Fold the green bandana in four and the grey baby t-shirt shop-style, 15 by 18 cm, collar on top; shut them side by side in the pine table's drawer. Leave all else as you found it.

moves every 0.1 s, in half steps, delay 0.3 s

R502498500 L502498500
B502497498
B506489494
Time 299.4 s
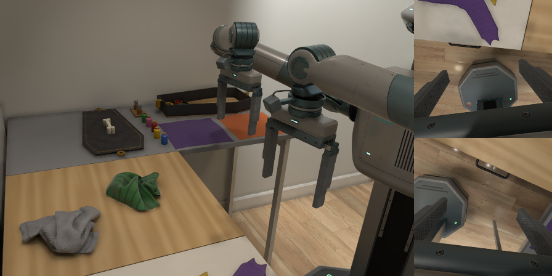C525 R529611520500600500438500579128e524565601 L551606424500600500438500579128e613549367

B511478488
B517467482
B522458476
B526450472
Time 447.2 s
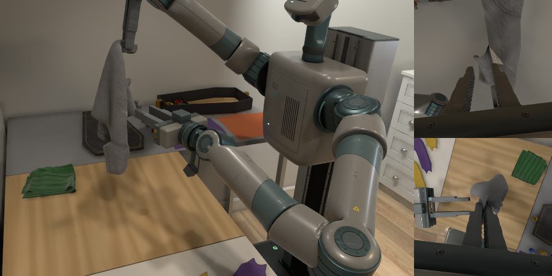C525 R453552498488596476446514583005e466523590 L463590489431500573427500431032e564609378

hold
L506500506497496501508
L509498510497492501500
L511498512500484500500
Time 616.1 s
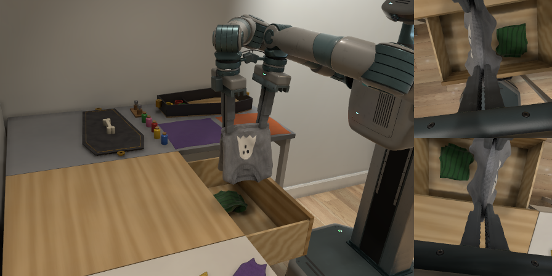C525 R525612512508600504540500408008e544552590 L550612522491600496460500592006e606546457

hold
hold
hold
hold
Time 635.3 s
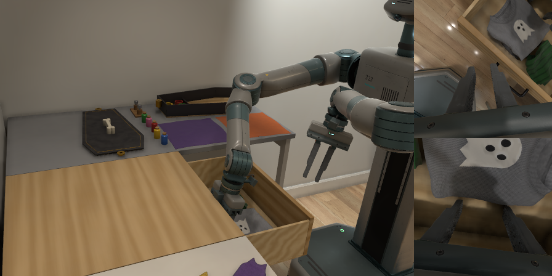C525 R518701500478597490541500409074e543602584 L592652517475596489407479529027e610573442

R518496510
R520498511
R520498509
R520498509
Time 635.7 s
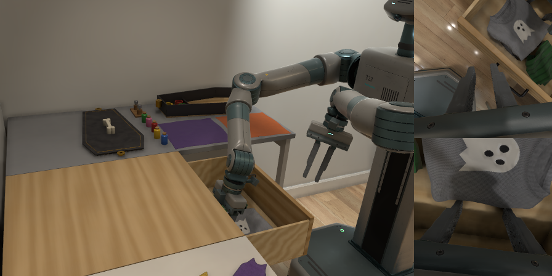C525 R519701501478597490541500409074e542601585 L592652517475596489407479529027e610573442

R522498510e498494499
R521498512
R521498512
R520498511
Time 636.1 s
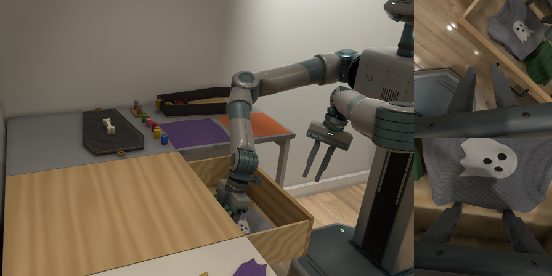C525 R522701502478597490541500409074e542600586 L592652517475596489407479529027e610573442

R520498509
R520498511
R520498509
R520498511
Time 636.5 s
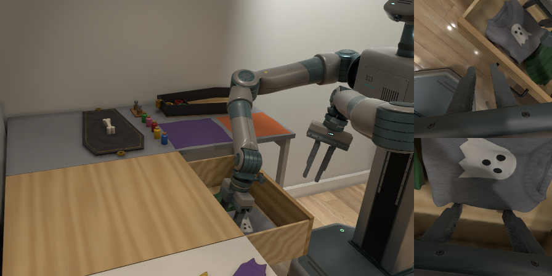C525 R526701504478597490541500409074e541599587 L592652517475596489407479529027e610573442

R520498509
R520498509
R520498509
R520498511
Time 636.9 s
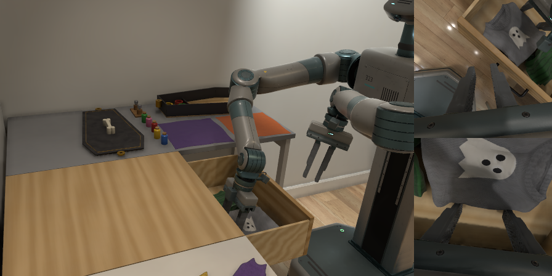C525 R529701505478597490541500409074e541599588 L592652517475596489407479529027e610573442

R518498510
R514498509
hold
hold
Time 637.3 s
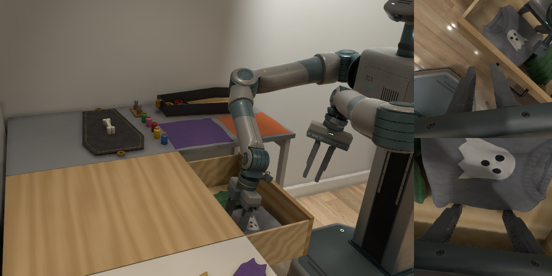C525 R532701506478597490541500409074e540599589 L592652517475596489407479529027e610573442

hold
hold
hold
hold
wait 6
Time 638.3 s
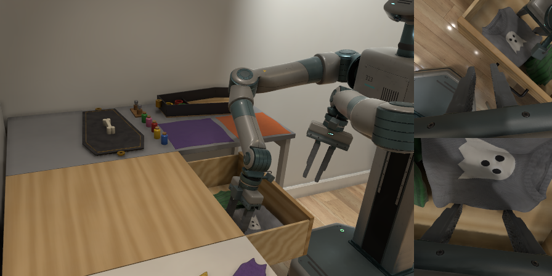C525 R532701507478597490541500409074e540599590 L592652517475596489407479529027e610573442

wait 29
R504498501
R506498500
R510498501
R513500500
R515500501
R516500501
R516498501
R516498501
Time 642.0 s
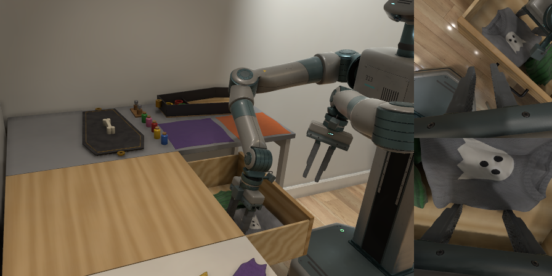C525 R534701507478597490541500409074e540599589 L592652517475596489407479529027e610573442

R516498501
R515498501
R514500503498502499500
R510498501
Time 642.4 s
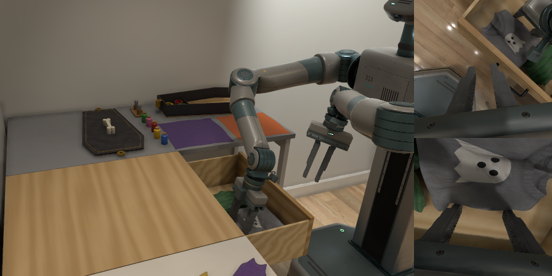C525 R536701507478597490541500409074e540599589 L592652517475596489407479529027e610573442

R508498503
R504498501
hold
hold
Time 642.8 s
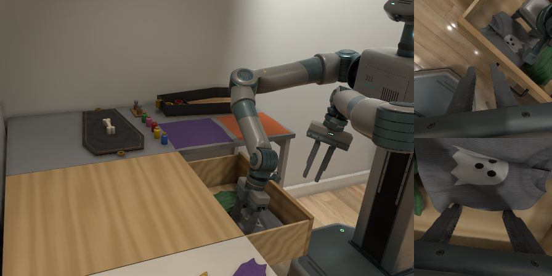C525 R538701507478597490540499408074e540599589 L592652517475596489407479529027e610573442

hold
R492494497
R483490494502498501500
R472476488
R470462490503498499500
R471448492503498499500
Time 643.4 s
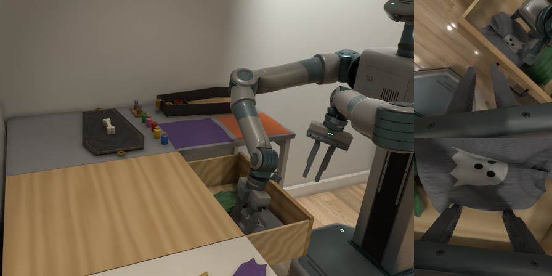C525 R538701507478597490540499408074e540599589 L592652517475596489407479529027e610573442

R479440499503496497500e496462501
R484434505504496495500e494456504
R486432510502496494500
R489432513502498494500
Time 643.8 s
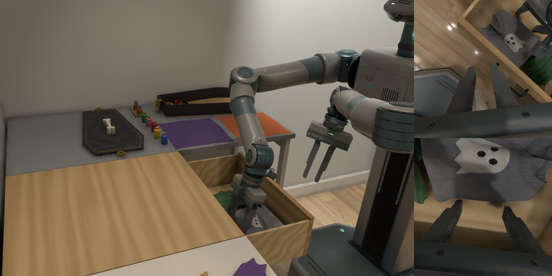C525 R533696505479597491541501409074e540595589 L592652517475596489407479529027e610573442

R490432516502498494500
R493432519503496492500
R495434520503494492500
R496436524501494492500
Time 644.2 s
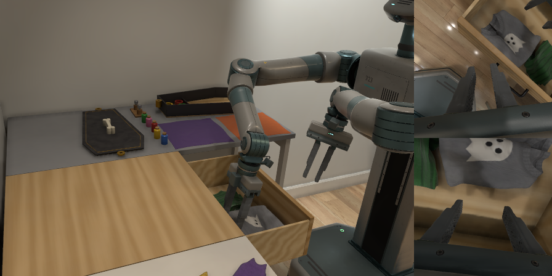C525 R530685506482598492543501410074e539588591 L592652517475596489407479529027e610573442

R497436527501494492500
R500438532501494492500
R500438536501494490500
R502440537501492490500
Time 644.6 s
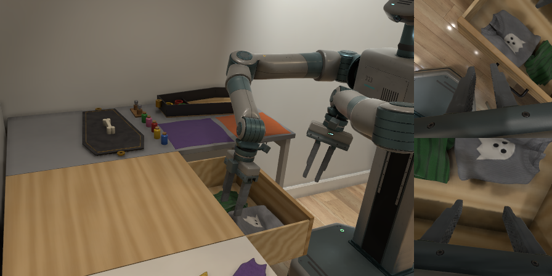C525 R529675509486599493545500411074e537582596 L592652517475596489407479529027e610573442

R501442540501494492500
R503444541501494492500
R503446546501494492500
R505448546501494492500
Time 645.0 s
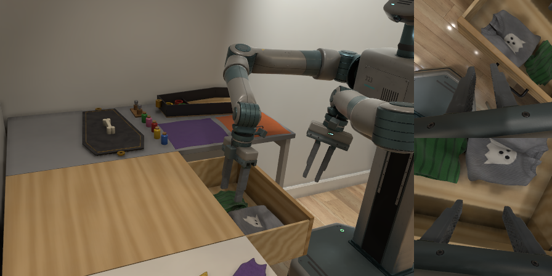C525 R529665515492599493549498413074e536577603 L592652517475596489407479529027e610573442

R507450549501494492500
R507458542500496494500
R507468534500496494500
R505480523
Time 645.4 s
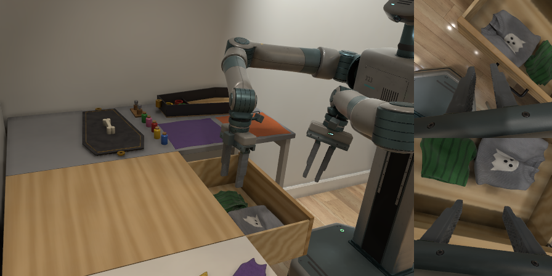C525 R530656522496600492552496414074e535573611 L592652517475596489407479529027e610573442

hold
hold
hold
hold
